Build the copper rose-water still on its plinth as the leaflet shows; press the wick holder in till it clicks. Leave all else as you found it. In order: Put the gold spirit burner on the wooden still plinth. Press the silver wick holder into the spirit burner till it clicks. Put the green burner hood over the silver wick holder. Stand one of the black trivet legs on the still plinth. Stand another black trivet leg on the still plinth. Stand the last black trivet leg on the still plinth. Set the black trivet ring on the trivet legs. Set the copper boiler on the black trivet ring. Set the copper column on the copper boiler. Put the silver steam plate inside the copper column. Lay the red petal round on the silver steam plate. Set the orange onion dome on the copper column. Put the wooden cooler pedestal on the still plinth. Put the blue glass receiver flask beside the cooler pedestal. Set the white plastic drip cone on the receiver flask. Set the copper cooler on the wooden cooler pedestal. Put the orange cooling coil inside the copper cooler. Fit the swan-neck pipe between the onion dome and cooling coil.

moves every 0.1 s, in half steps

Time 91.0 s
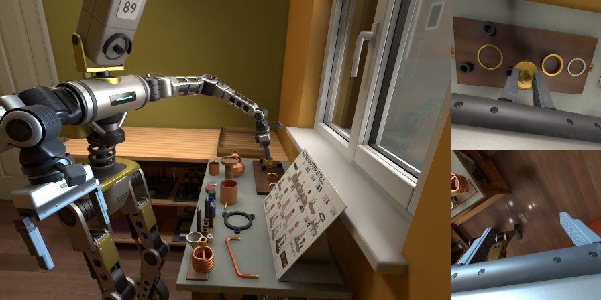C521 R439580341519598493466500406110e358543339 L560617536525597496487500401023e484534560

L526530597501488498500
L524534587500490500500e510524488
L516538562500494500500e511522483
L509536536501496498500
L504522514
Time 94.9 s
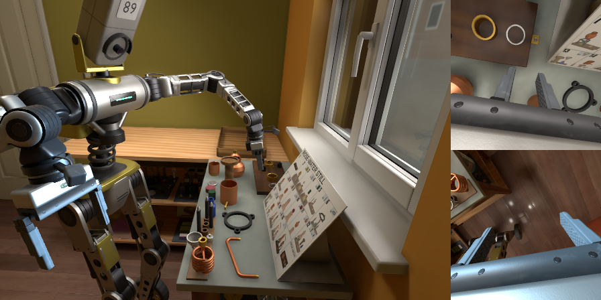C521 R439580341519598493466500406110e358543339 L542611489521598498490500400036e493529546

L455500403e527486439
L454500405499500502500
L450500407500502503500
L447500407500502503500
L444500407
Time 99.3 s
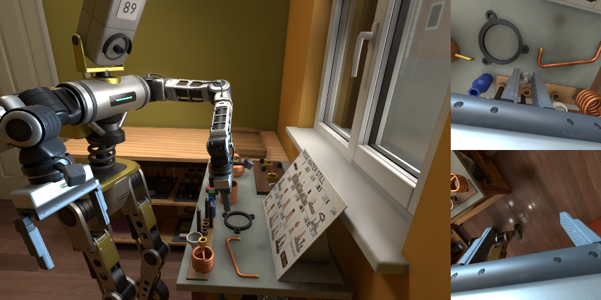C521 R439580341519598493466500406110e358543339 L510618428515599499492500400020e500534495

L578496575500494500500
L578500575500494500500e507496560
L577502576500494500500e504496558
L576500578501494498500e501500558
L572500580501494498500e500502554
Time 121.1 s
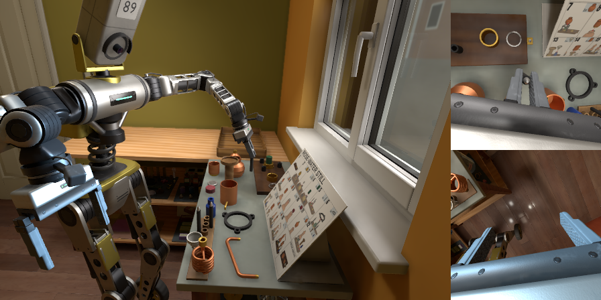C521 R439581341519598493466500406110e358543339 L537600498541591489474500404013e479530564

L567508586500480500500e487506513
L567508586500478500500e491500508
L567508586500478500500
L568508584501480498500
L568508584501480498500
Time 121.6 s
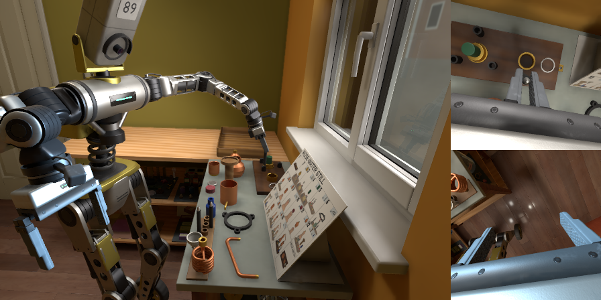C521 R439580341519598493466500406110e358543339 L556603522542591497493500400013e478531566

L568508584500478500500
L567510586500478500500
L567514586501480498500e526508472
L565518582501480498500e531510463
L558522574501482498500e536516457
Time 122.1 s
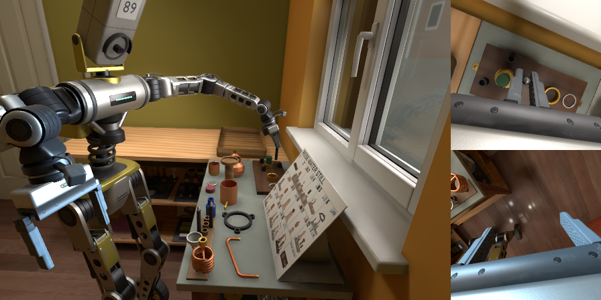C521 R439580341519598493466500406110e358543339 L574607546542591505513500401013e484534559

L541528551500486500500e526526462
L523532529500492500500e519528471
L510522513501496498500e510516485
hold
hold
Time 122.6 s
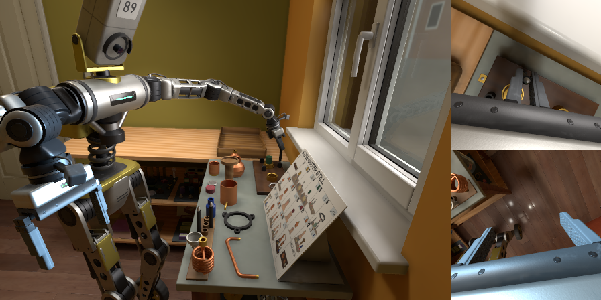C521 R439580341519598493466500406110e358543339 L580612554542590508520500402013e489539553

hold
L500504497
L500508497499500502500
L501512498
L500516500
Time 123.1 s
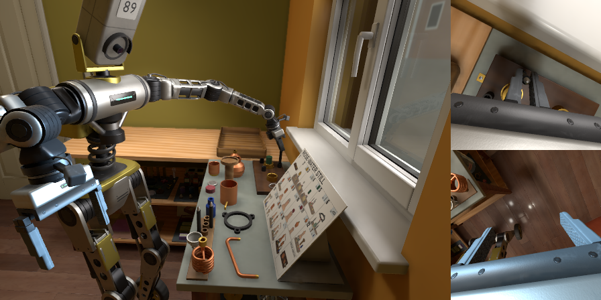C521 R439580341519598493466500406110e358543339 L580614553541591508520499402013e489540552

L500518500
L500520500
L498526499
L498534499
L500540497
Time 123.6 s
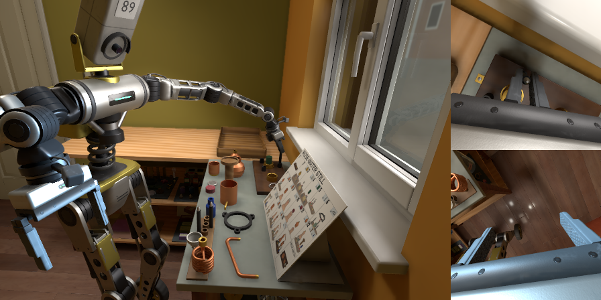C521 R438580341519598494466500406110e358543339 L580616554542590508520499402013e490542551

L500548497
L498554499
L498558499
hold
hold
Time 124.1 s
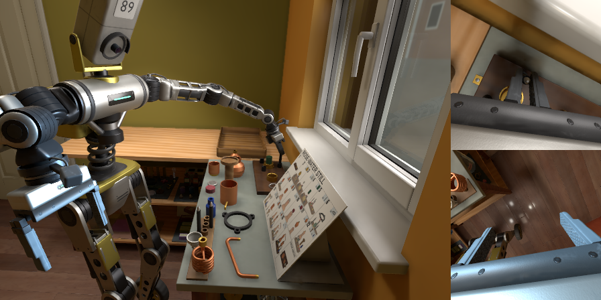C521 R438581341519598494466500406110e358543339 L580619554543590508521499402013e490544549

hold
L497550497
L497554497
L497552497
hold
hold
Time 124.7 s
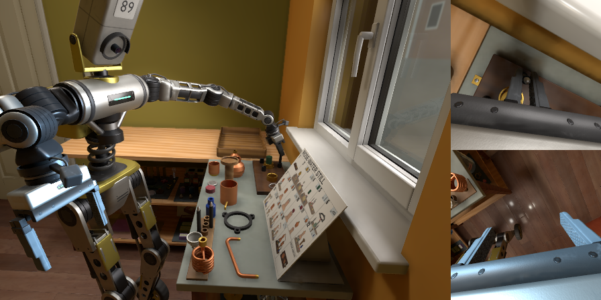C521 R438581341519598494466500406110e358543339 L580620554543590508521499402013e491545548

L497550497
L497556497
hold
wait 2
L496554499
L496558499
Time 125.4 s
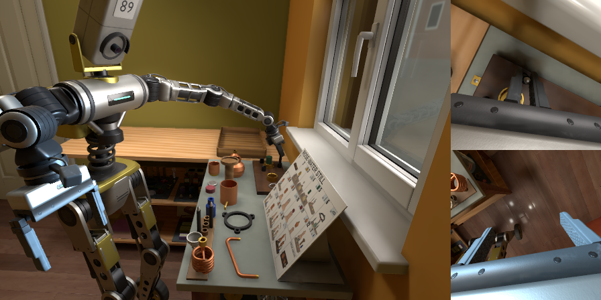C521 R438581341519598494466501406110e358543339 L580621554543590509521499402013e491546548

L496560499
hold
hold
hold
L494530498
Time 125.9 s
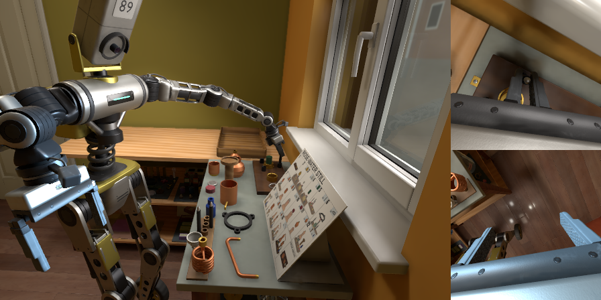C521 R437581340519598494466501406110e358543339 L580621554544589509521499402013e491546548

L494508498501502508515
L494502498
L497500497
hold
hold
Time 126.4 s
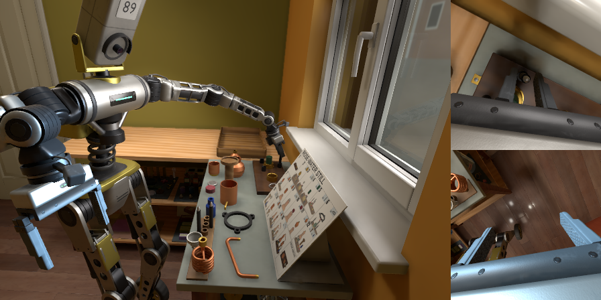C521 R439580341519598493466500406110e358543339 L580621553541591509520500402028e490545549

hold
hold
hold
L500468500e497474510
L498434499
L489416485499502502500
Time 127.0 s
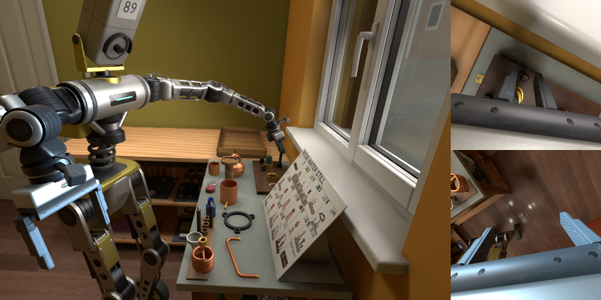C521 R439580341519598493466500406110e358543339 L580614553541591508520500402028e489540552

L475420467
L460438444500504503500
L447462426499506504500
L441484415499506504500e481478520
L439496414499504504500
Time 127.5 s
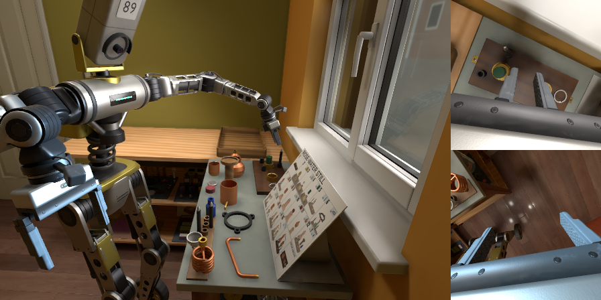C521 R439580341518598493466500406110e358543339 L568600537539592506516500401028e483530560

L438502412499506504500
L438504412499506504500
L439506414499506504500
L440506412499506504500e513492485
L438506412499504504500e515492481
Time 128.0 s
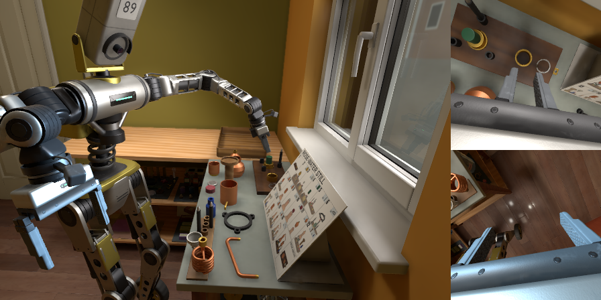C521 R439580341519598493466500406110e358543339 L552600513536593504511500401028e483529560

L438506412499504504500e519494477
L439508414499506504500e524494468
L439506414500506503500e526490462
L439504414500506503500
L439504414499506504500
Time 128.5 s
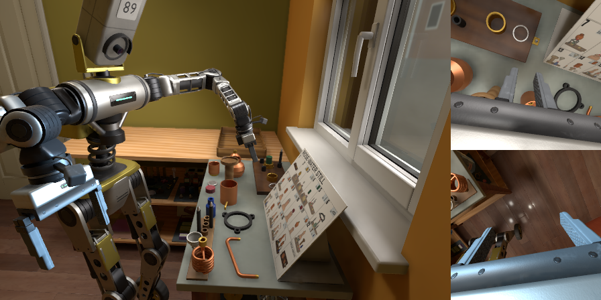C521 R439580341519598493466500406110e358543339 L535602489534594502506500400028e490527551

L439506414499506504500
L439506414499506504500e531496435
L439506414499504504500e530496426
L436506414499504504500e527502424
L436506414499506504500e522504423
